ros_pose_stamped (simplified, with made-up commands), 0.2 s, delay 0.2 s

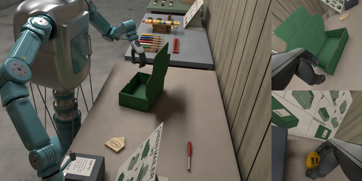R 394 -735 15, 1 -1 -100, 75 -67 1, 56, tips 15 6 125, 21 78 126, 4 76 125. L 410 172 131, -1 1 -100, -82 57 1, 40, tips 15 -19 124, 21 -75 126, 4 -74 125. Base. Camera 669 -1133 777, -17 83 -53, 98 22 3
right_pose: {position: {x: 0.3937, y: -0.7354, z: 0.0146}, orientation: {x: 0.913, y: 0.408, z: 0.002, w: 0.004}}
right_gripper: {position: 0.0559}
right_thumb: {thumb_x: 0.0154, thumb_y: 0.0060, thumb_z: 0.1245}
right_index: {index_x: 0.0213, index_y: 0.0775, index_z: 0.1256}
right_middle: {middle_x: 0.0038, middle_y: 0.0763, middle_z: 0.1255}
left_pose: {position: {x: 0.4096, y: 0.1715, z: 0.1306}, orientation: {x: 0.462, y: -0.887, z: -0.005, w: 0.002}}
left_gripper: {position: 0.0402}
left_thumb: {thumb_x: 0.0153, thumb_y: -0.0192, thumb_z: 0.1241}
left_index: {index_x: 0.0209, index_y: -0.0745, index_z: 0.1255}
left_middle: {middle_x: 0.0041, middle_y: -0.0744, middle_z: 0.1252}
base: {forward: 0.0000, left: 0.0000, turn_left: 0.000}

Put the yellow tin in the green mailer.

right_pose: {position: {x: 0.3929, y: -0.7348, z: 0.0136}, orientation: {x: 0.913, y: 0.408, z: 0.001, w: 0.003}}
right_gripper: {position: 0.0385}
right_thumb: {thumb_x: 0.0163, thumb_y: 0.0292, thumb_z: 0.1224}
right_index: {index_x: 0.0203, index_y: 0.0632, index_z: 0.1229}
right_middle: {middle_x: 0.0040, middle_y: 0.0700, middle_z: 0.1234}
left_pose: {position: {x: 0.4097, y: 0.1714, z: 0.1307}, orientation: {x: 0.462, y: -0.887, z: -0.005, w: 0.002}}
left_gripper: {position: 0.0397}
left_thumb: {thumb_x: 0.0154, thumb_y: -0.0193, thumb_z: 0.1241}
left_index: {index_x: 0.0216, index_y: -0.0745, index_z: 0.1255}
left_middle: {middle_x: 0.0041, middle_y: -0.0745, middle_z: 0.1251}
